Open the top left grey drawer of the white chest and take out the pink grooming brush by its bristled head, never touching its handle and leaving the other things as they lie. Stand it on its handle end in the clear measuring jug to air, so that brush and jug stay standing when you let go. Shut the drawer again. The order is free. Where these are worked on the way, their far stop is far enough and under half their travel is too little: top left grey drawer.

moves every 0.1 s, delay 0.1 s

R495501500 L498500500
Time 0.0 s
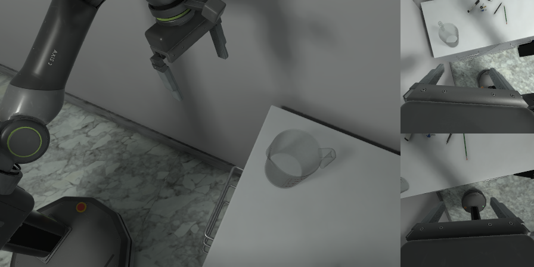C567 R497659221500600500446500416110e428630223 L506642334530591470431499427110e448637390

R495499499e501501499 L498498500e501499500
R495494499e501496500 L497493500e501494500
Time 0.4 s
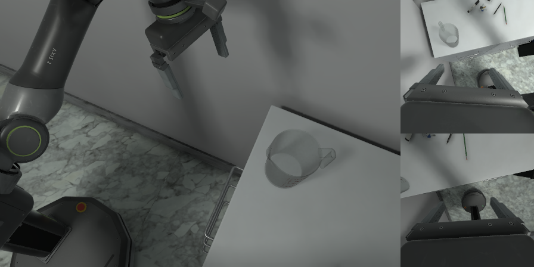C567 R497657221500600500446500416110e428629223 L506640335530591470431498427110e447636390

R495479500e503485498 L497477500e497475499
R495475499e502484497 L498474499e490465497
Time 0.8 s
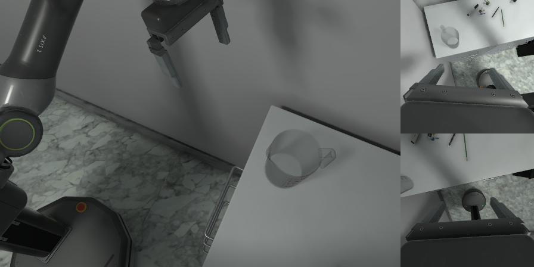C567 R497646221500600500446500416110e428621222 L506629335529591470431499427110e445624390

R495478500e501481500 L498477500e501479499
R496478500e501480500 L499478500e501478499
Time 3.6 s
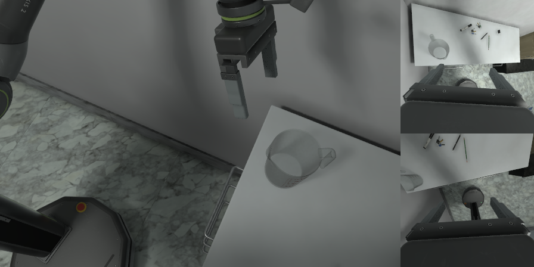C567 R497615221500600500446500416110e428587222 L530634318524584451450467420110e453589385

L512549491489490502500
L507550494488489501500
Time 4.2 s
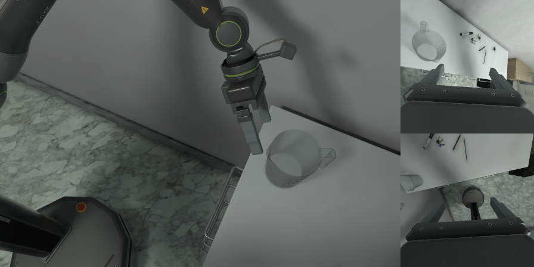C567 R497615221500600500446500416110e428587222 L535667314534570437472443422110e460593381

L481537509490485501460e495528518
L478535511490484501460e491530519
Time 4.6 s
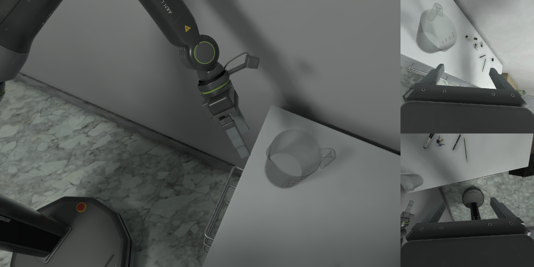C567 R497615221500600500446500416110e428586223 L529685318548561436491432428110e458605389

L476532515493483503460e473553525
L476534514495483504460e468562522
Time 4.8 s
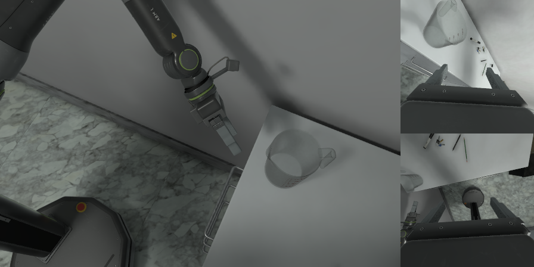C567 R497615221500600500446500416110e428586223 L524693321555558440502427432086e453616396

Re501501501 L476537513496483505460e463568516
L478541511496483506464
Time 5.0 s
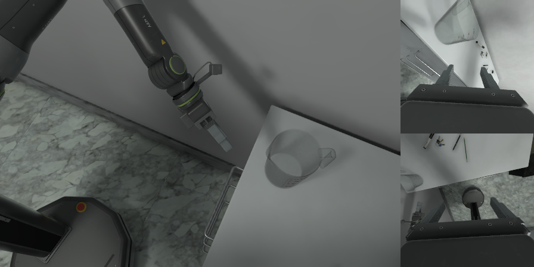C567 R497615221500600500446500416110e428587222 L520702324561557445513425436057e445629401

L479544509497483507500
L482548503497485508500
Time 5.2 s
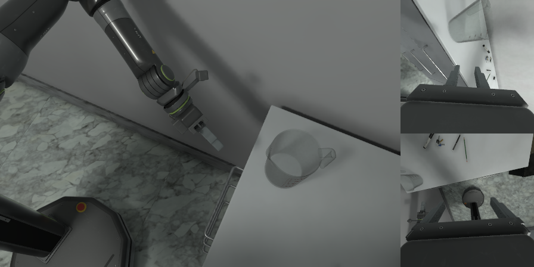C567 R497615221500600500446500416110e428586223 L516712327565559452525424441029e436646403

L485551498497486509500
L489552493497486509500
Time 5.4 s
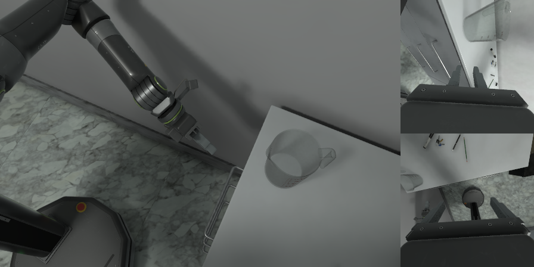C567 R497615221500600500446500416110e428586223 L512723327566562458537424446028e427663401

L492552488497488510500
L495552484497489510500
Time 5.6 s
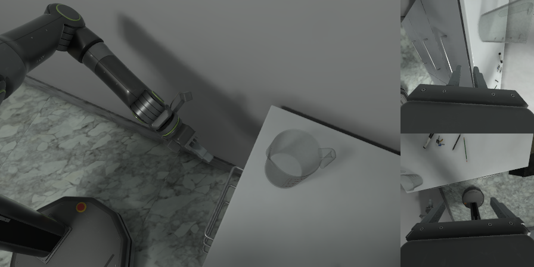C567 R497615221500600500446500416110e428586222 L510735325566566463547426452028e420679393

L497551482498490510500
L499549481498491510500
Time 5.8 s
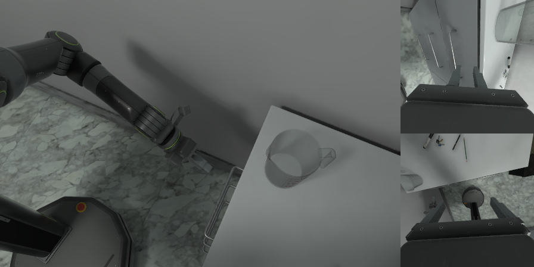C567 R497615221500600500446500416110e428586222 L510747322563570467557429457028e416692383

L500546481499492510500
L501536485500494508500
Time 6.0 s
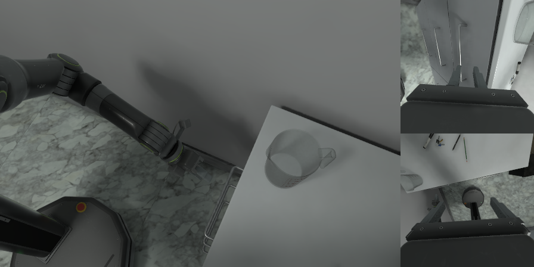C567 R497615221500600500446500416110e428586223 L510758317560575470564433462028e415701373

L501524490500496505500
L500511495500498503500
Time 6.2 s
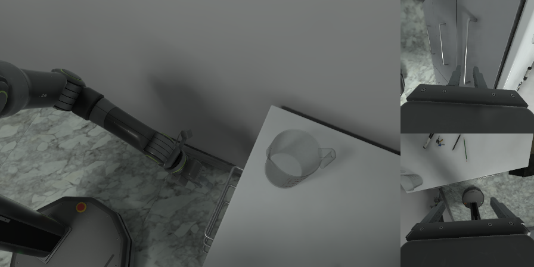C567 R497615221500600500446500416110e428586223 L510765314557578473569437465028e416706365

L499503499
hold
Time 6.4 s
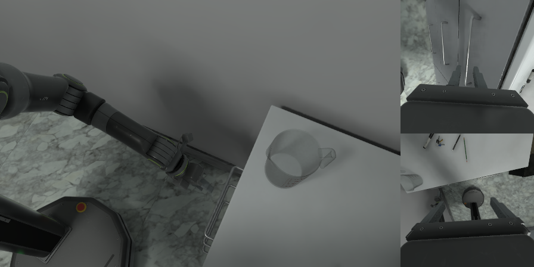C567 R497615221500600500446500416110e428586223 L511767313555579473571438466028e417707362

hold
hold
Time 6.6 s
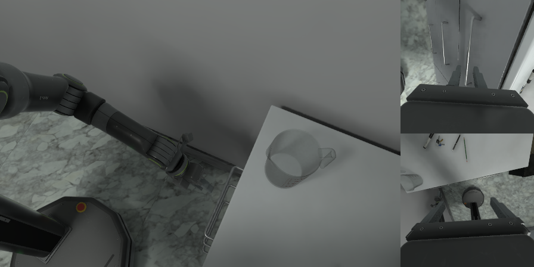C567 R497615221500600500446500416110e428586223 L510767314555579473571439466028e417707362

L499498499
L500500499
L503504498
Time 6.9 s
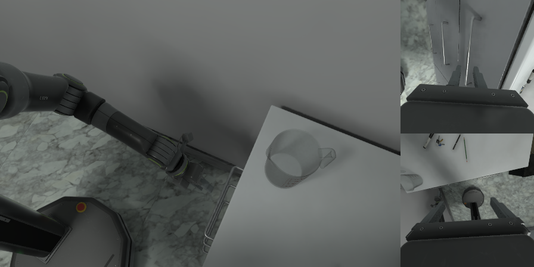C567 R497615221500600500446500416110e428586223 L510767314555579473571439466028e417707362

L508511497
L514519494
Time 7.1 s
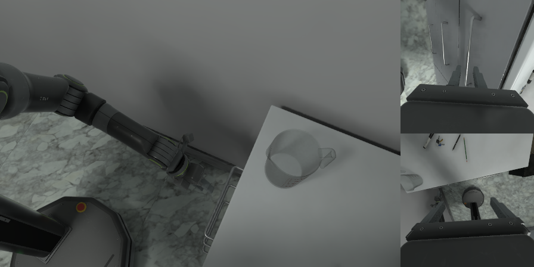C567 R497615221500600500446500416110e428586223 L511768313555579473571439466028e418707361

L517523492
L517523492
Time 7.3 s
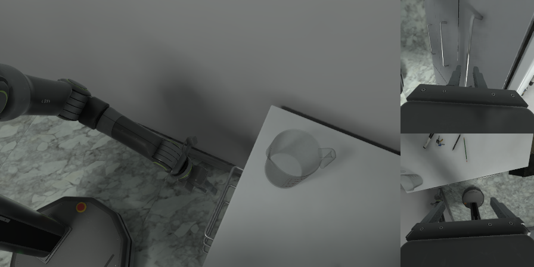C567 R497615221500600500446500416110e428586223 L514773312555579473571439466028e421709358

L515521494
L511516495
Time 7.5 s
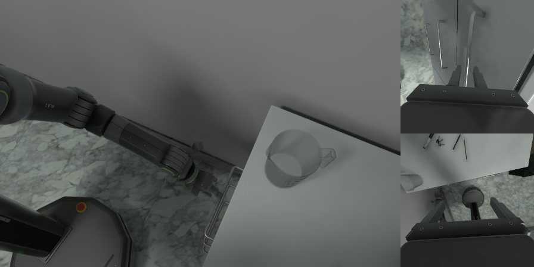C567 R497615221500600500446500416110e428586223 L518777311555579473571439466028e425710353

L508512495
L505507497
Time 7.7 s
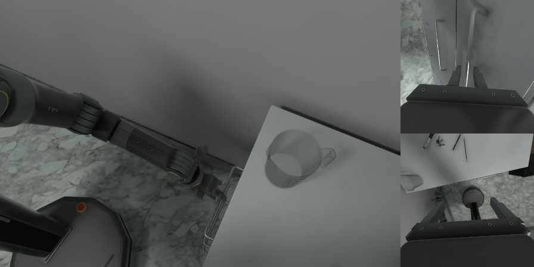C567 R497615221500600500446500416110e428586223 L522783309555579473571439466028e428710350

L502504499
L500501499
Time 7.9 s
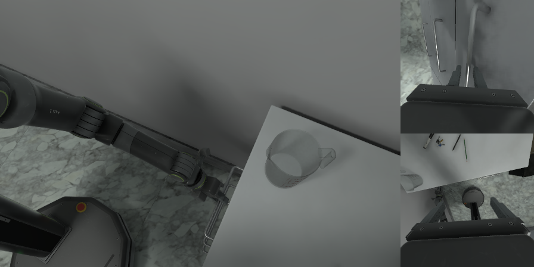C567 R497615221500600500446500416110e428586223 L523785308555579473571439466028e430711347

hold
hold
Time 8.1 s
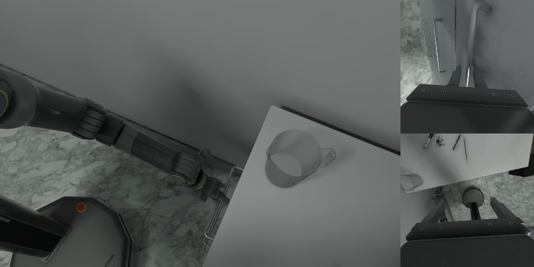C567 R497615221500600500446500416110e428586223 L524785308555579473571439466028e431711347

L499498500500500500472
hold
hold
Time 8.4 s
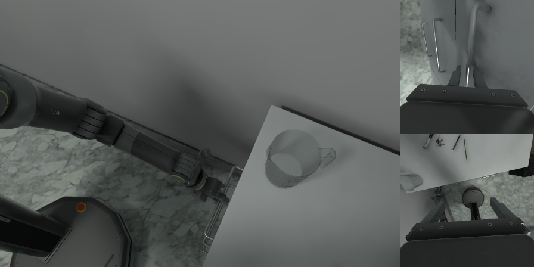C567 R497615221500600500446500416110e428586223 L524785308555579473571439466028e431711347

hold
L498499500
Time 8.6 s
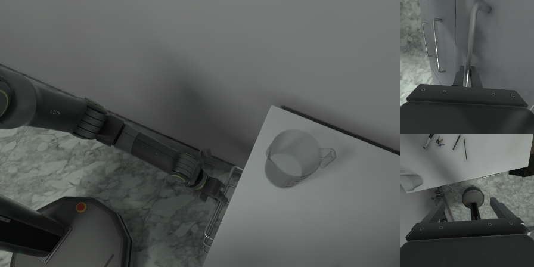C567 R497615221500600500446500416110e428586223 L524785308555579473571438466010e431711347

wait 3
L496500501
L495500501
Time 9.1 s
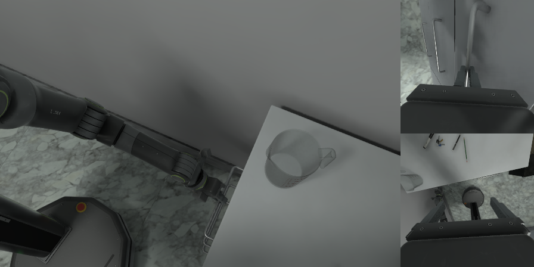C567 R497615221500600500446500416110e428586223 L524785308555579473571438466010e431711347

L492500503
L488500505
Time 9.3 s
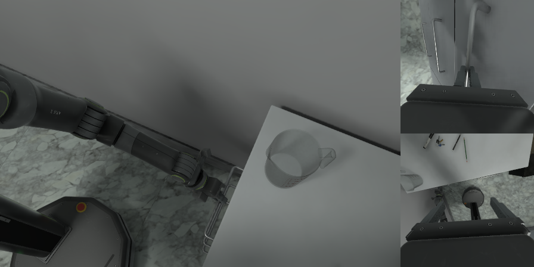C567 R497615221499600500446500416110e428586223 L524785308556579473571438466010e431711347

L483500507
L478500509
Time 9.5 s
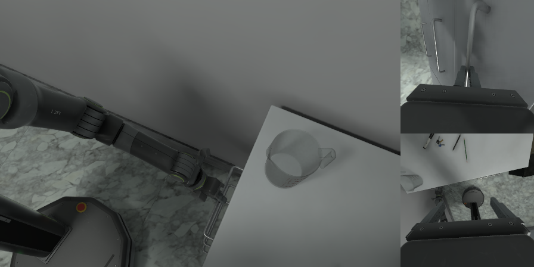C567 R498615221499600500446500416110e428586223 L523785308556578473571438466010e430711348

L474500511
L472500512
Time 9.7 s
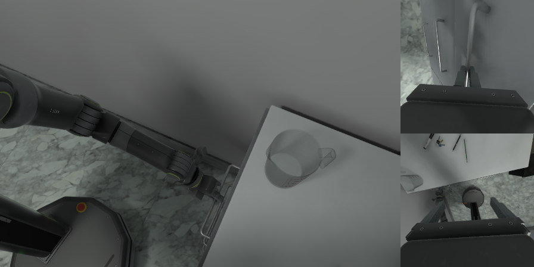C567 R498615221499600500446500416110e428586223 L520785310556578473570438466010e427711349

L471500512
L470500513
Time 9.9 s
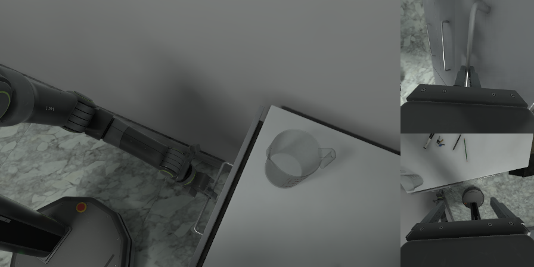C567 R497614221500600500446500416110e428585223 L515785312556578473571438466010e423711352

L468501514
L465501515
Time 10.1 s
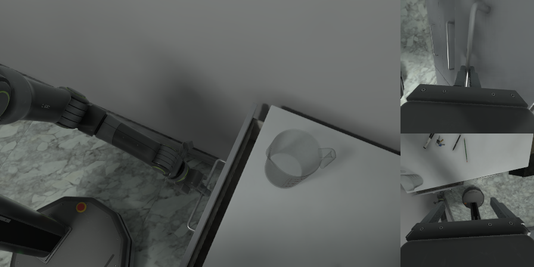C567 R497615221500600500446500416110e427585223 L509785315556578473571438466010e418710355

L461501517
L459501518
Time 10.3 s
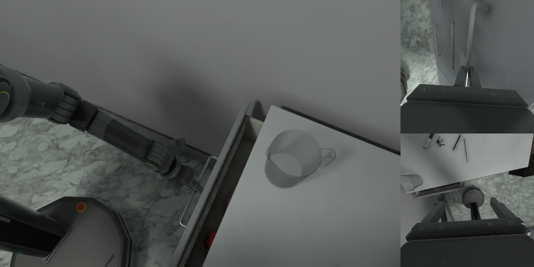C567 R498615221499600500446500416110e428586223 L503785318556578473570438466010e412710358

L458501518
L458501519
